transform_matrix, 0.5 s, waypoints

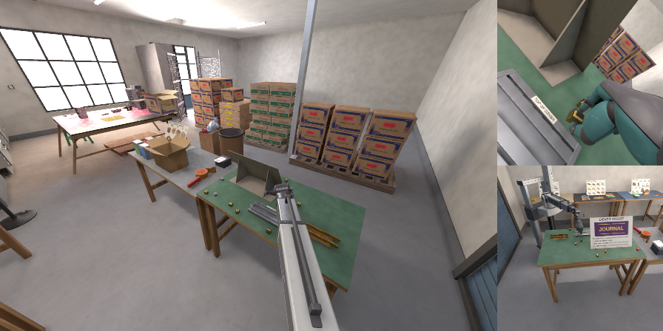R 707 -246 65, -1 0 -100, 77 -64 0, 1, tips 16 30 122, 17 60 122, 7 32 70, -8 29 64, -17 30 57. Base. Camera 41 148 786, 83 -23 -51, -27 -96 0
matrix: 0.643 0.766 -0.005 0.707 0.766 -0.643 -0.004 -0.246 -0.006 -0.002 -1.000 0.065; gripper: 0.001; thumb: 0.016 0.030 0.122; index: 0.017 0.060 0.122; middle: 0.007 0.032 0.070; ring: -0.008 0.029 0.064; little: -0.017 0.030 0.057
base: 0.000 0.000 0.000

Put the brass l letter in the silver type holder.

matrix: 0.643 0.766 -0.005 0.707 0.766 -0.643 -0.003 -0.247 -0.005 -0.002 -1.000 0.064; gripper: 0.000; thumb: 0.018 0.048 0.115; index: 0.018 0.047 0.118; ring: -0.009 0.029 0.063; little: -0.016 0.031 0.058
base: 0.060 0.062 -0.104
